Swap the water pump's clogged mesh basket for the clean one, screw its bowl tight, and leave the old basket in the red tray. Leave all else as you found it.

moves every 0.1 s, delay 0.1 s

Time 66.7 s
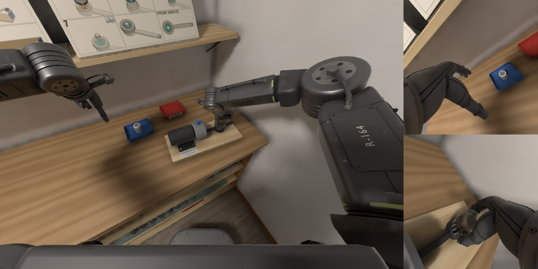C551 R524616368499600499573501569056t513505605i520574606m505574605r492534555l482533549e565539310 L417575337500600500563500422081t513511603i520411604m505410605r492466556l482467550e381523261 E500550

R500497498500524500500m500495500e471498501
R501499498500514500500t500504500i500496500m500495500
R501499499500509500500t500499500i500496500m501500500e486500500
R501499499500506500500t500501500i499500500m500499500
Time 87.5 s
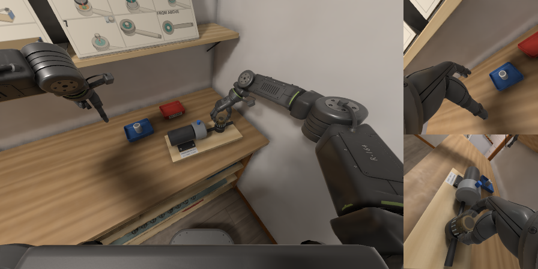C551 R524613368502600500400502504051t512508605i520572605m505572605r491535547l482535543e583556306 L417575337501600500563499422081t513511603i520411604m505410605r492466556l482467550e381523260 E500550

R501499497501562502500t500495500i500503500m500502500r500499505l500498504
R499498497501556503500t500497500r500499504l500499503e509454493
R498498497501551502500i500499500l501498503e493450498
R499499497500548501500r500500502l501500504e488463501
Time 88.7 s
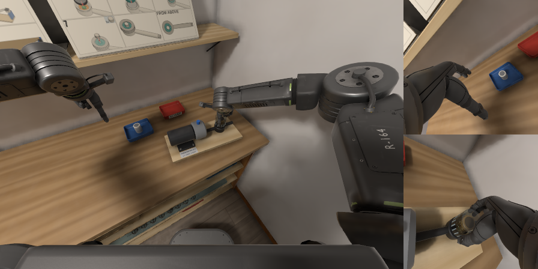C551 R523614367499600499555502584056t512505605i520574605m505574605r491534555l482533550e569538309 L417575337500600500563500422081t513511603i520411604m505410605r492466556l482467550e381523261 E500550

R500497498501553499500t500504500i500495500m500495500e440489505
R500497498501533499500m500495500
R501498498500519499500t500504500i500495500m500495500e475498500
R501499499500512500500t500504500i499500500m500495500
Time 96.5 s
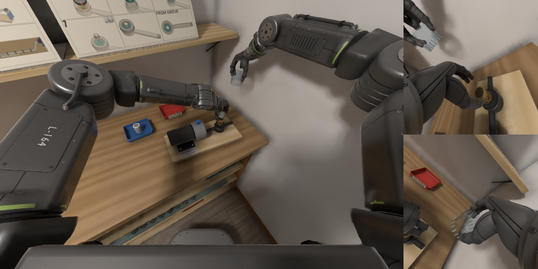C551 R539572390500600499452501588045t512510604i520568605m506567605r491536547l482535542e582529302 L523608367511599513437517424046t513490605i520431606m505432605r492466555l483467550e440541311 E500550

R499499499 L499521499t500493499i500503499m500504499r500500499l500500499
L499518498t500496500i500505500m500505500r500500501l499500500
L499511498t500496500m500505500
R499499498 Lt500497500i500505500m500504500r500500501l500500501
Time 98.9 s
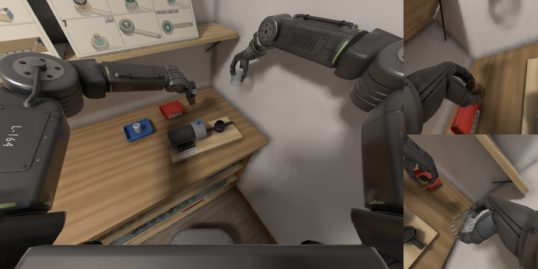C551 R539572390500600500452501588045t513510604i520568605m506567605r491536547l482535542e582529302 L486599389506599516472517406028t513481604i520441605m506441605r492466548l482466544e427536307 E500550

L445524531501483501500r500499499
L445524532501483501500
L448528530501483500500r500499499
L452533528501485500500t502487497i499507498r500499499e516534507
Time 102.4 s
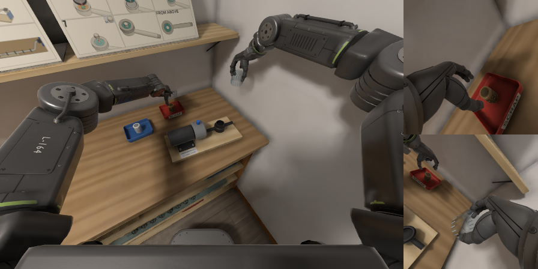C551 R539572390500600499452501588045t511510605i520568605m506567605r491536547l482535542e582529302 L453612405500599517504517401054t513494604i520427605m506427605r492466555l482467550e426550309 E500550

Rt503524495 L456490452494500500500e442486472
L455495450493500500500
L454497449493500499500
L455498449493500499500
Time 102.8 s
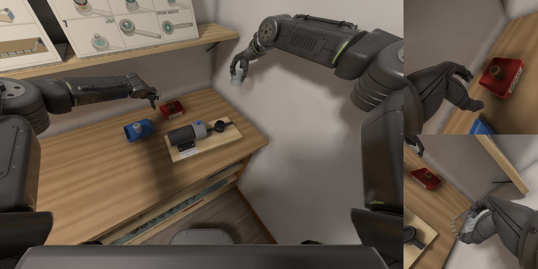C551 R539572390500600499452501588045t512510605i520568605m506567605r491536547l482535542e583529302 L439608390500599511504511401055t513494604i520427605m506427605r492466555l482467550e408543300 E500550

L454498449493500500500
L458504452493500500500
L463514458494500500500
L473523469495500500500
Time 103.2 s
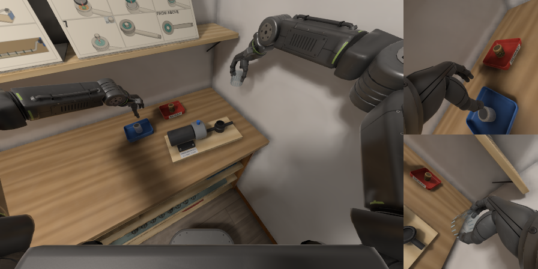C551 R539572390500600499452501588045t512510604i520568605m506567605r491536547l482535542e583529302 L424608373500600504504504400055t513494604i520427605m506427605r492466555l482467550e391542286 E500550

L484527482
L494523492
hold
L501505498
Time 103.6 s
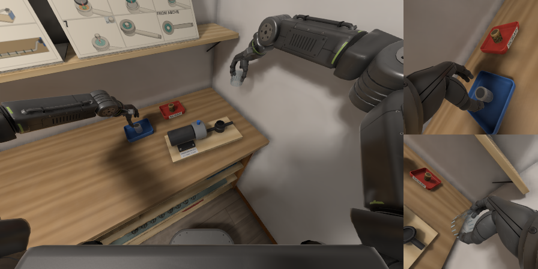C551 R539572390500600499452501588045t513510604i520568605m506567605r491536547l482535542e583529302 L418617368500600500504500400055t513494604i520427605m506427605r492466555l482467550e386545281 E500550

hold
hold
hold
hold
hold
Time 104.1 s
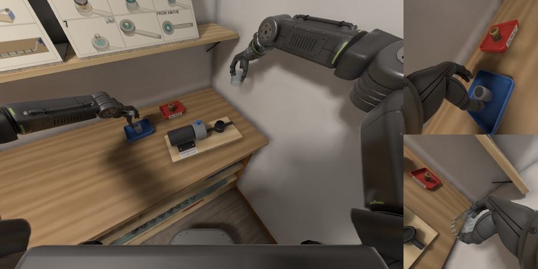C551 R539572390500600499452501588045t513510604i520568605m506567605r491536547l482535542e583529302 L418618367500600500504500400055t513494604i520427605m506427605r492466555l482467550e386546281 E500550

L501499499
L502499499
hold
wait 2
L500509499t500496500i500502500m500503500
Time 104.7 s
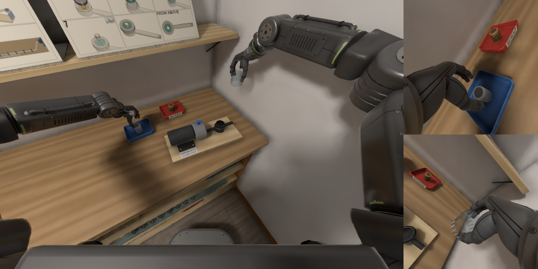C551 R539572390500600499452501588045t513510604i520568605m506567605r491536547l482535542e583529302 L419618367500600500504500400055t513494604i520427605m506427605r492466555l482467550e387546281 E500550

L499518499t500494500i500505500m500505500
L499525499
L499525499t500495500i500505500m500505500
L500517499t500496500i500505500m500505500
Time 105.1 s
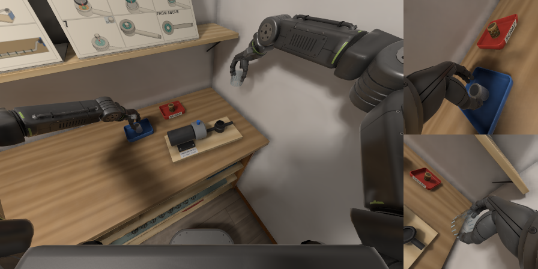C551 R539572390500600499452501588045t513510604i520568605m506567605r491536547l482535542e583529302 L418625368500600500504500400044t513489604i520432605m506432605r492466555l482467550e387549283 E500550

Lt500496500i500505500m500505500
Lt500496500i500505500m500505500
Lt500496500i500505500m500505500
Lt500496500i500505500m500505500
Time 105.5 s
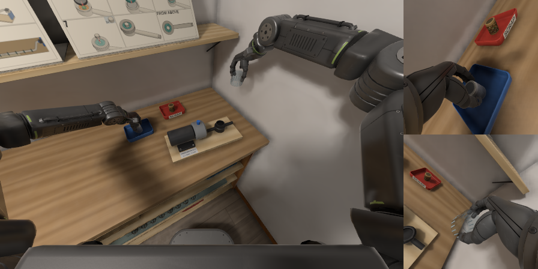C551 R539572390500600499452501588045t513510604i520568605m506567605r491536547l482535542e583529302 L418627367500600500504500400035t513485604i520438605m506438605r492466555l482467550e388550283 E500550

Lt500496500i500505500m500505500
Lt500499500i500506500m500503500
Lt500501500i500506500m499500500
Lt500496499i500502499m499502499
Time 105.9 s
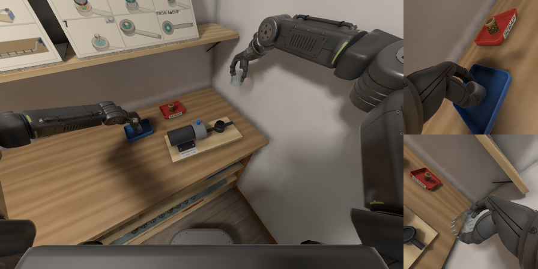C551 R539572390500600499452501588045t513510604i520568605m506567605r491536547l482535542e583529302 L418627368500600500504500400029t513484605i520443606m506441606r492466555l482467550e388550283 E500550

L500493499t501489498i499502499m500505498r500500499l500500498
L500484499t501487498i499502499r500500497
L505470499500501500500t501491499m500504499
L513457498500503500500t500491499i500504499l501500498
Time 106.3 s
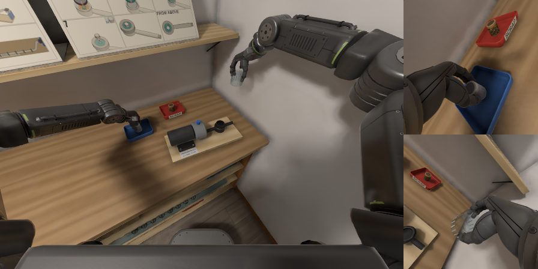C551 R539572390500600499452501588045t513510604i520568605m506567605r491536547l482535542e583529302 L418624368500600500504500400027t513482604i520442605m506442605r492466553l482467549e387549283 E500550

L527452498500505500500i500505499m500505499r500500498
L543457498500508500500t500490498r500500498l501500498
L555464499500511500500t501489498m500506498r500500498l500500498e516482516
L561468499500513500500t501488497i499505498r500500498e520483520
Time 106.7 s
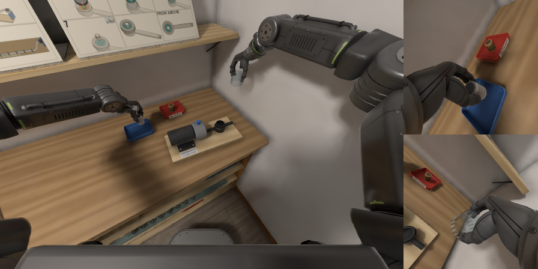C551 R539572390500600500452501588045t513510604i520568605m506567605r491536547l482535542e583529302 L428610368500600500498500400027t513482605i520443605m506442605r492466551l483467547e387544282 E500550

L563470499500513500500t501487497i499506498m499507497r500500498l500500498e523482521
L564470498500513500500r500500498e525485522
L564472498500513500500l500499498e529484523
L565475498500513499500m500506498r499499499
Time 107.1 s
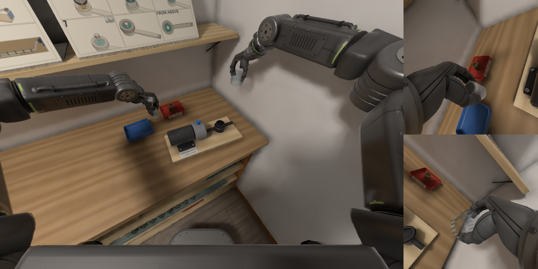C551 R539572390500600499452501588045t513510604i520568605m506567605r491536547l482535542e583529302 L449599367500600500482500402027t513482604i520443605m505442605r492466549l482467544e394538288 E500550

L567481498500513499500
L568487499500513499500
L569492499500514500500r500499499l500499499e541497526
L569496498500514500500e544498525
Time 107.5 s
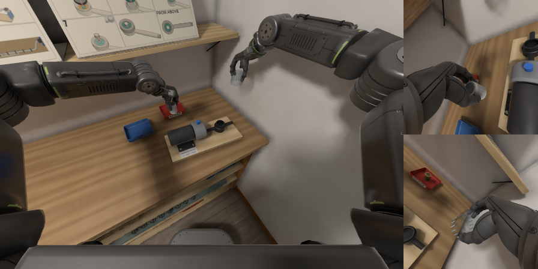C551 R539572390500600499452501588045t513510604i520568605m506567605r491536547l482535542e582529302 L472593367500600500467500405027t513482604i520443605m505442605r491465548l482466543e405534296 E500550

L569498498500514500500e546500523
L569499498500514499500e548503521
L569500498501514499500e551506520
L569502498501514499500e552511518
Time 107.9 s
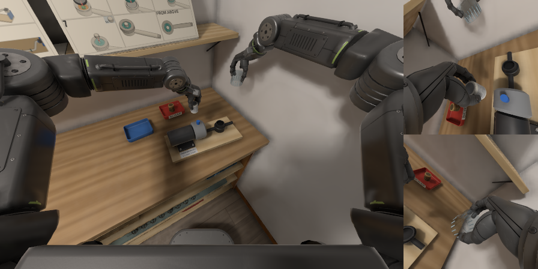C551 R539572390500600499452501588045t513510604i520568605m506567605r491536547l482535542e582529302 L498593367500600500450499413027t513482604i520443605m505442605r492465547l482465543e424534306 E500550

Rt503524496i498487498 L567508498501514499500e552514515
L563517498501513500500
L550526498500510500500
L530532498
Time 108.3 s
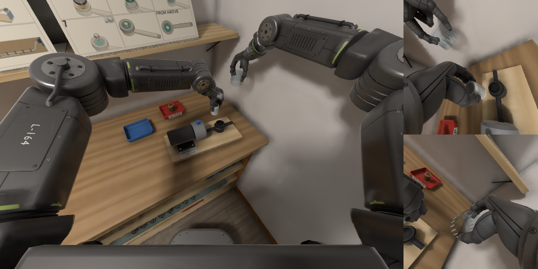C551 R538572390500600499452501588045t514510605i519568605m505567605r491536547l482535542e582529302 L520598367499600500438499422027t513482604i520443605m505442605r492465547l482465543e441539311 E500550

L513532499501503499500
L502528499501501499500
L499520499
hold
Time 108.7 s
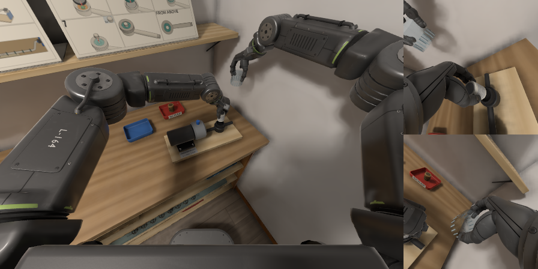C551 R538572390500600499452501588045t514510605i519568605m505567605r491536547l482535542e582529302 L523607367500600500436500423027t513482604i520443605m505442605r492465547l482465543e445544311 E500550

L499504499
Rt501524495i499488498m500489497
hold
hold
